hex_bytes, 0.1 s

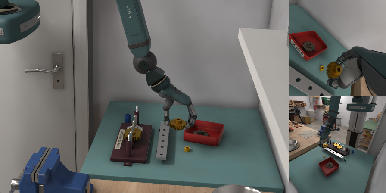R 130 664 1442, 1 100 0, 99 -1 -13, 47, tips 15 15 124, 21 78 126, 4 77 125. Camera 775, 1 37 93, 100 -3 0

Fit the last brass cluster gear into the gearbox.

7C76DF80480A7E8818AA2800800800800800800800800800
